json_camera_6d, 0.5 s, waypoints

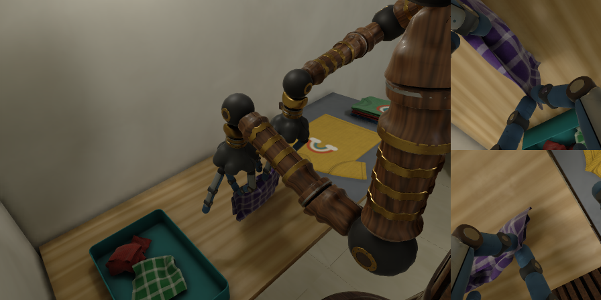R 203 27 1014, 0 76 65, 76 42 -49, 0, tips 0 -26 176, 116 0 177, 0 -7 175, -116 0 177. L 30 114 910, -1 76 65, 71 46 -53, 0, tips 0 23 176, 116 0 177, 0 6 174, -121 0 176. Base. Camera 778, -8 -82 -57
{"right": {"position": [0.203, 0.027, 1.014], "rotation": [0.645, -0.494, 0.583, 0.764, 0.420, -0.490], "gripper": 0.000, "thumb": [0.000, -0.026, 0.176], "index": [0.116, 0.000, 0.177], "middle": [0.000, -0.007, 0.175], "ring": [-0.116, 0.000, 0.177]}, "left": {"position": [0.030, 0.114, 0.910], "rotation": [0.707, -0.458, 0.540, 0.708, 0.462, -0.534], "gripper": 0.000, "thumb": [0.000, 0.023, 0.176], "index": [0.116, 0.000, 0.177], "middle": [0.000, 0.006, 0.174], "ring": [-0.121, 0.000, 0.176]}, "base": [0.000, 0.000, 0.000]}

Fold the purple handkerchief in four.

{"right": {"position": [0.203, 0.027, 1.014], "rotation": [0.645, -0.494, 0.583, 0.764, 0.420, -0.490], "gripper": 0.000, "thumb": [0.000, -0.001, 0.161], "index": [0.116, 0.000, 0.177], "middle": [0.000, -0.042, 0.144], "ring": [-0.116, 0.000, 0.177]}, "left": {"position": [0.030, 0.114, 0.910], "rotation": [0.707, -0.457, 0.540, 0.707, 0.463, -0.534], "gripper": 0.000, "thumb": [0.000, -0.002, 0.160], "index": [0.116, 0.000, 0.177], "middle": [0.000, 0.038, 0.144], "ring": [-0.120, 0.000, 0.176]}, "base": [0.000, 0.000, 0.000]}
